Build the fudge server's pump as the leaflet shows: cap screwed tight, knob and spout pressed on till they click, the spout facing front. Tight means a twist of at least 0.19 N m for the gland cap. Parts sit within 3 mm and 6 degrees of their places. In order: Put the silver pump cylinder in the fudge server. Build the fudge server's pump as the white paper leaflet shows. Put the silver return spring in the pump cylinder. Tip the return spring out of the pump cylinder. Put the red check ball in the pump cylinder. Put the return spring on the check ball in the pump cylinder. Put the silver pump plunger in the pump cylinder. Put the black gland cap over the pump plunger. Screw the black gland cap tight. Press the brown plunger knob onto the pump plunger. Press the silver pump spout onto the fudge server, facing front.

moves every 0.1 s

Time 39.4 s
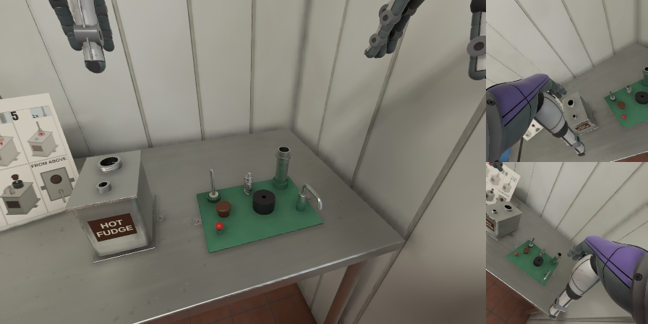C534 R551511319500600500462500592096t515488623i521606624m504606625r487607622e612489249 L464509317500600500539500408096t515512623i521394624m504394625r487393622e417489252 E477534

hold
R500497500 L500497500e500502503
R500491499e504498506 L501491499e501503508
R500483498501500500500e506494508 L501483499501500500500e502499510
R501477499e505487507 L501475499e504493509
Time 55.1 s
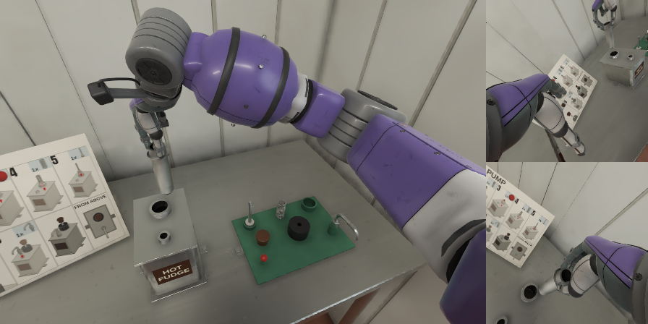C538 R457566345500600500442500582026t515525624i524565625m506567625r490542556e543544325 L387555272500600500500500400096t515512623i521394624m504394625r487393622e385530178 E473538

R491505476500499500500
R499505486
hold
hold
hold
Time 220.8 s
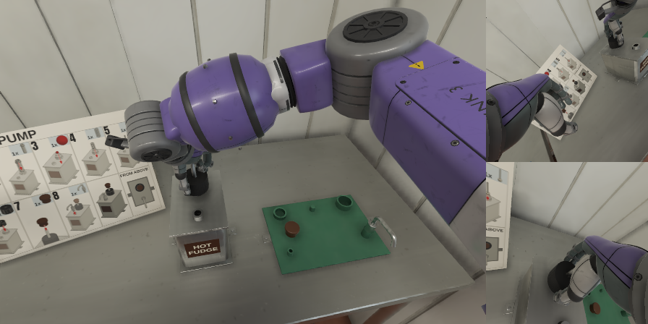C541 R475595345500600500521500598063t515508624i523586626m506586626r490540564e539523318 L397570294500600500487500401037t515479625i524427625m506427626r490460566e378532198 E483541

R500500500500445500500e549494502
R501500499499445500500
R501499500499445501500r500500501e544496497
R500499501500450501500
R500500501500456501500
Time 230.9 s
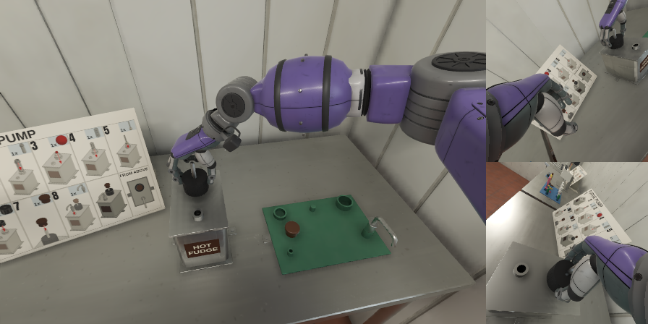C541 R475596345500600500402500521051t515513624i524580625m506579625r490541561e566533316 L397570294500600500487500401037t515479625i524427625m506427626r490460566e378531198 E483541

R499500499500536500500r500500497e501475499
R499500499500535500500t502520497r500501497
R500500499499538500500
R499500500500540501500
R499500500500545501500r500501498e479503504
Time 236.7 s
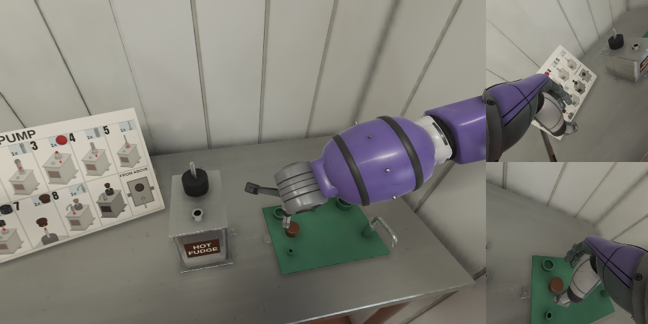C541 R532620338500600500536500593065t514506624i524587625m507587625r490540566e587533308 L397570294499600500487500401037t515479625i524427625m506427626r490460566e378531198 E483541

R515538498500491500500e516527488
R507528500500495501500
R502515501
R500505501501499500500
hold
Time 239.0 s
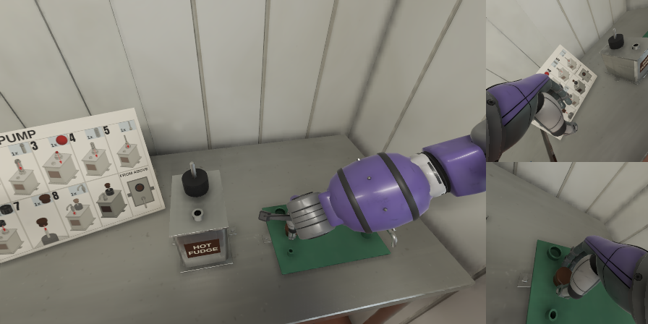C541 R535635338499600500528500596036t515519625i524570626m507569626r490540566e590544305 L397570294499600500487500401037t515479625i524427625m506427626r490460566e378531198 E483541

Rt501510498i499494498m500497498r500500499
Rt501518497i499490498m500494498r500500497
Rt501520495i499490497m500492497
Rt501519496i499490498r500500497
Rt502519496i498489498m499492498r500500497
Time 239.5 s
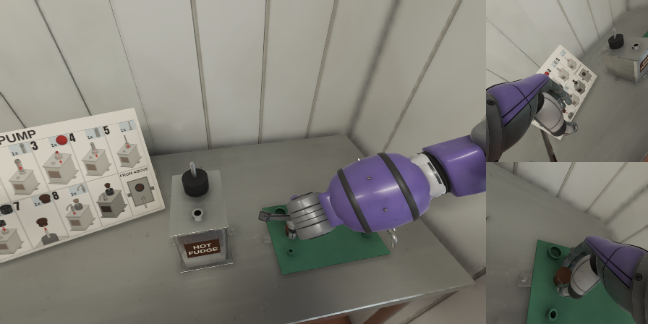C541 R535635338499600500528500596032t515522624i524568625m506569625r490540562e590544305 L397570294499600500487500401037t515479625i524427625m506427626r490460566e378531198 E483541

R501500500i498489497
Rt502520495m500492497r500500497
hold
Ri499489497m500492497r500501497
Rt502521495
Rm500491497r500501498
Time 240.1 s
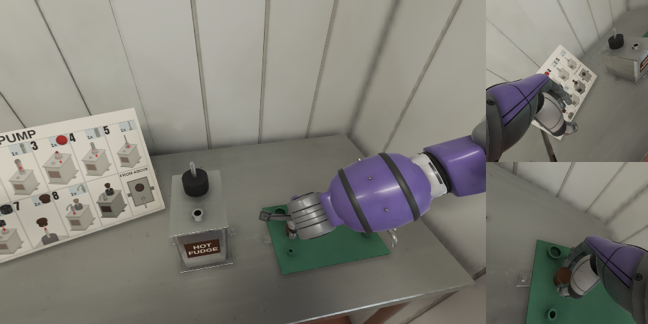C541 R536635338499600500528500596032t515522624i524568625m506568625r490541558e590544305 L397570294499600500487500401037t515479625i524427625m506427626r490460566e378531198 E483541

R500495500t503522494i498488497r500501498
R499486500500499500500
R496473501500496500500e506484498
R490461501500493500500e507477498
R484454502500490500500e505476499
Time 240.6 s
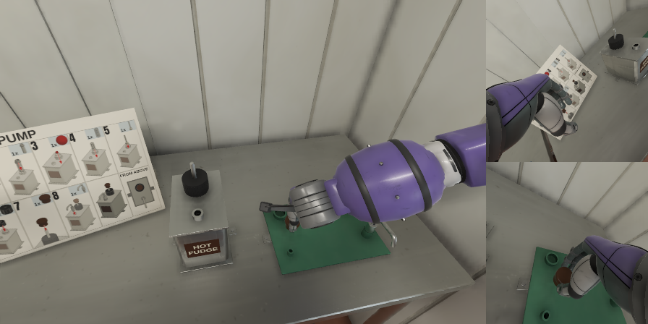C541 R534625339499600500523500597032t515522624i524568626m507568625r490542556e593539304 L397570294499600500487500401037t515479625i524427625m506427626r490460566e378532198 E483541

R478452502500488500500e502477500
R473453503500487499500e497477503
R470454503500487500500e491477505
R466456504499487500500
R465459504499488500500
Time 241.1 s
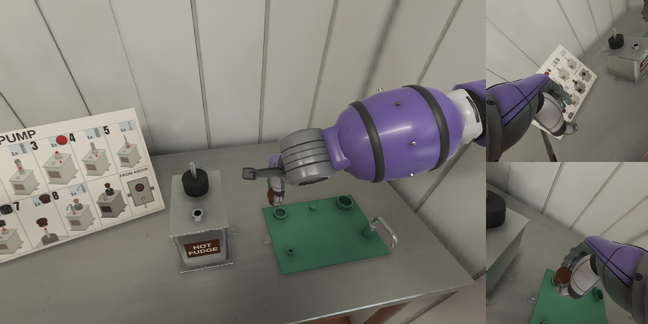C541 R519601340500600500500500600031t515522624i524568626m507568625r490542556e590526306 L397570294499600499487499401037t515479625i524427625m506427626r490460566e378531198 E483541

R464460504500488500500
R461460504500487500500
R461463504500487500500e476478508
R458463504500487500500e473477508
R457467505500487501500e472481507
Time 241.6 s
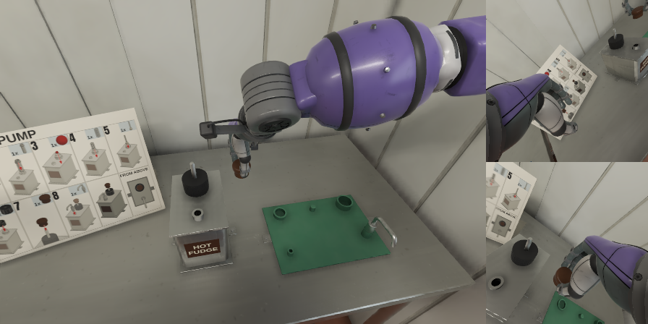C541 R499580343500600500477500597031t515522624i524568626m507568625r490542556e579516310 L397570294499600500487500401037t515479625i524427625m506427626r490460566e378532198 E483541

R455469505500487501500e469483507
R456475505500488501500
R458486504500490500500
R466497503500492500500
R479509502501495501500
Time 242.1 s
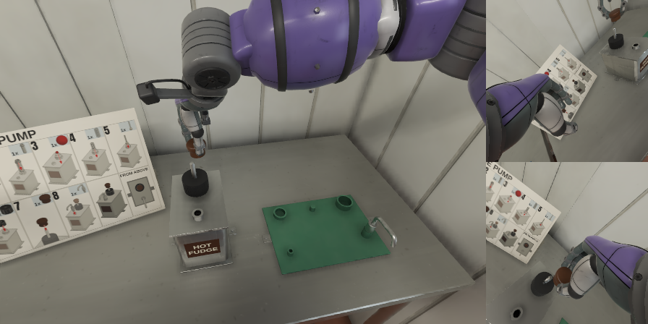C541 R477570345500600499458501591031t515522624i524568626m507568625r490542556e563511314 L397570294499600500487499401037t515479625i524427625m506427626r490460566e378532198 E483541

R491513501501498501500
R498508501
R500502500
hold
hold
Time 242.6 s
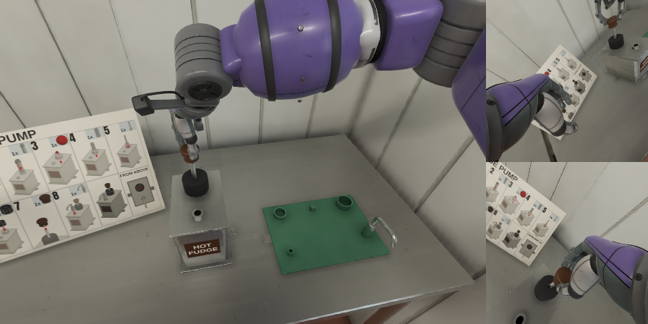C541 R475574346499600500457500590031t515522624i524568626m507568625r490542556e561513315 L397570294499600500487500401037t515479625i524427625m506427626r490460566e378532198 E483541

R500505499499500501500
R500510499498500501500
R500512499
R500511500
R500512500
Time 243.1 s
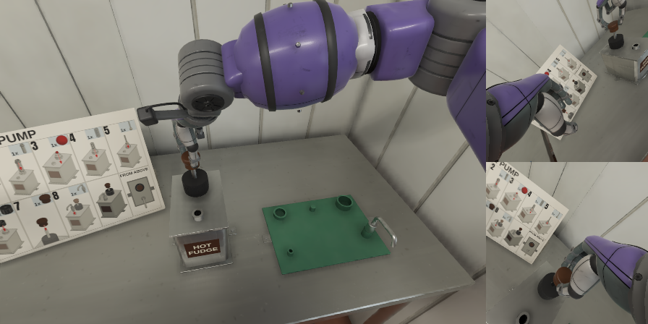C541 R475579345499600498457501590031t515522624i524568626m507568625r490542556e561516316 L397570294499600500487500401037t515479625i524427625m506427626r490460566e378532198 E483541

R500512500e499503501
R500512500
R501515499
R501515500
R501513500
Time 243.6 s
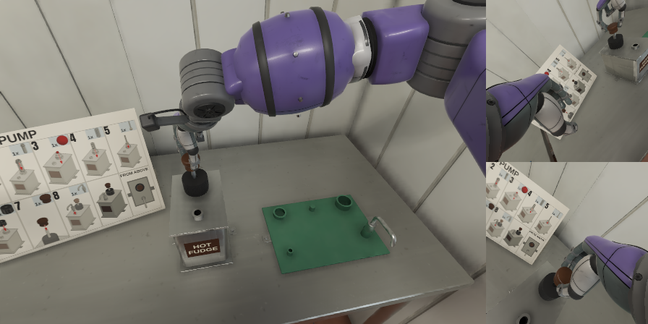C541 R474580346497600499457500590032t515521624i524567625m507568624r490542556e560516317 L397570294499600500487500401037t515479625i524427625m506427626r490460566e378532199 E483541

R501509499
R502505499
R501501500
R501498500
R500498499
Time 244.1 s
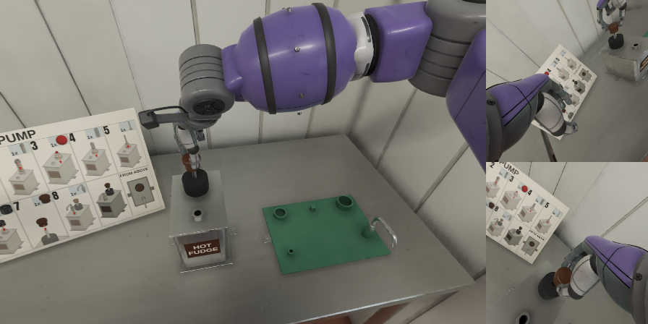C541 R475579345499600498457501590032t515521624i524568625m507568625r490542556e561516316 L397570294499600500487499401037t515479625i524427625m506427626r490460566e378531198 E483541

R500498499
hold
hold
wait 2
R500500500500499500500t501511498i499494498m500495498
R500498500t500501500i500499500m500499500
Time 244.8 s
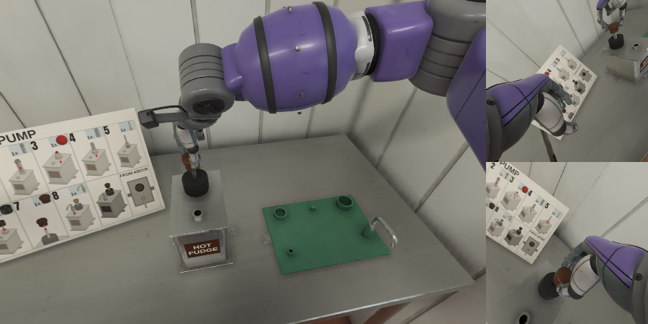C541 R475579345498600499456501590032t515521624i524568626m507568625r490542556e561516316 L397570294499600500487500401037t515479625i524427625m506427626r490460566e378531198 E483541

R500490500t500499500i500501500m500501500
R502480500t500499500i500502500m500502500
R509475499500498500500t500499500i500502500m500502500e512486494
R520477499500496500500t500498500i500504500m500504500e523487492
R535485498500492500500t500492500i500510500m500509500r500499505
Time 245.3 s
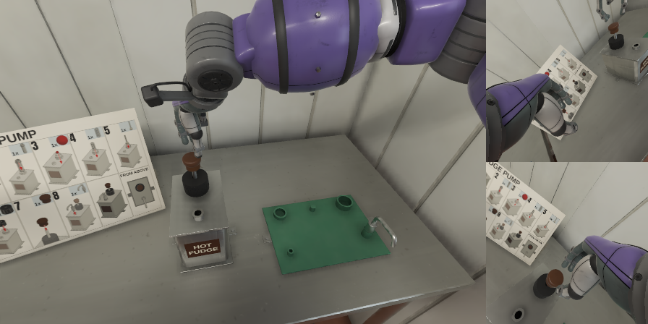C541 R479570345498600499453500588037t515519624i524571626m507571625r490542556e566511314 L397570294499600500487500401037t515479625i524427625m506427626r490460566e378531198 E483541

R548495497499488500500t500494500i500510500m500509500r500498506
R553500497500487500500r500498507
R555507496500486500500r500499506e556514474
R553511496500486500500e551515471
R553512496500486500500
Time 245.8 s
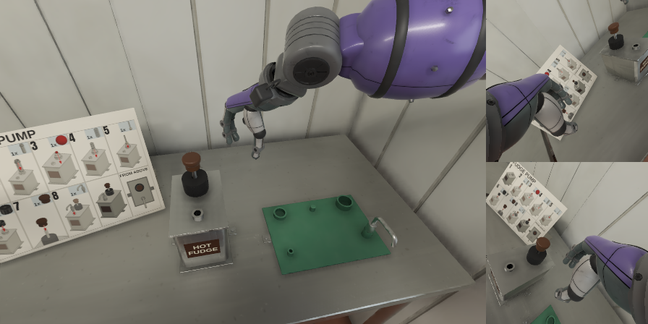C541 R505570343498600499434499575052t515513624i524581626m507580625r490540565e594516301 L397570294500600500487500401037t515479625i524427625m506427626r490460566e378531198 E483541

R553514496500486499500
R552514497500486499500
R552517497500486499500
R552518497500486499500
R551519497500486500500
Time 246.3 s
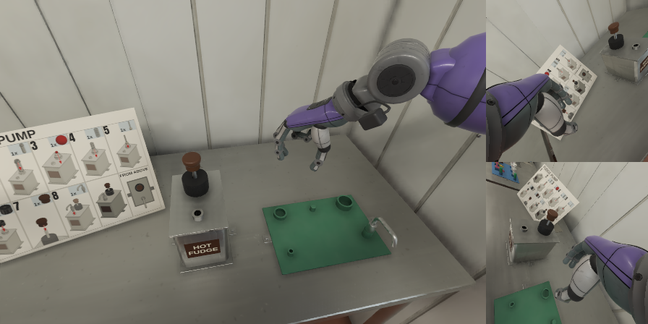C541 R533578340499600499417500556053t515513624i524581626m507580625r490540566e613527283 L397570294500600500487500401037t515479625i524427625m506427626r490460566e378531198 E483541

R551520497500485500500
R551521497500485499500
R551522497500486499500
R549524497500486499500
R548525497500486499500
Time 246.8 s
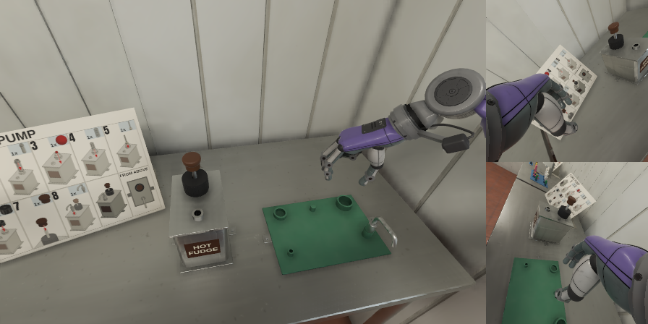C541 R560590338499600499406499533053t515513624i524581626m507580625r490540566e620533270 L397570294500600500487500401037t515479625i524427625m506427626r490460566e378531198 E483541

R547527497500486499500
R546531497500485499500
R541534497500486499500
R535534498501488499500
R524530498501492499500
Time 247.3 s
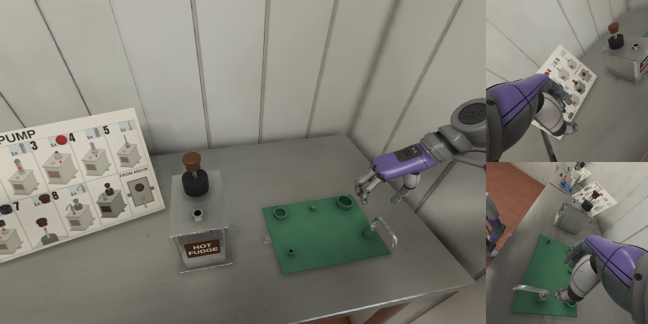C541 R582606336500600500400500510053t515513624i524581626m507580625r490540566e620534270 L397570294499600500487500401037t515479625i524427625m506427626r490460566e378531198 E483541

R513524499500496500500
R505513500500498500500
R501505500
hold
hold
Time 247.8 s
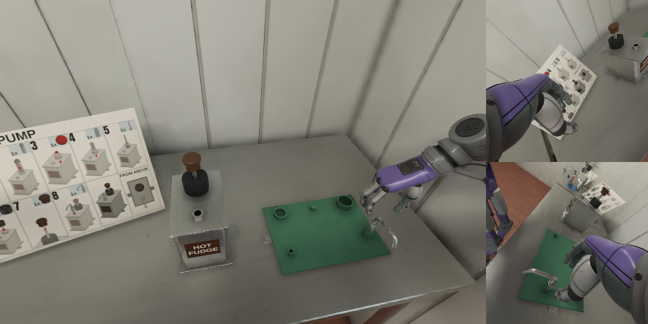C541 R586612336500600500400500505053t515513624i524581626m507580625r490540566e619535272 L397570294499600500487500401037t515479625i524427625m506427626r490460566e378531198 E483541

R500511500t500504500i499497500m500498500
R500524500500501499500t500506500i499495500m500495500
R500531500i500495500
R500532499t500504500i500494500m500495500
R500528499t500504500i500494500m500495500
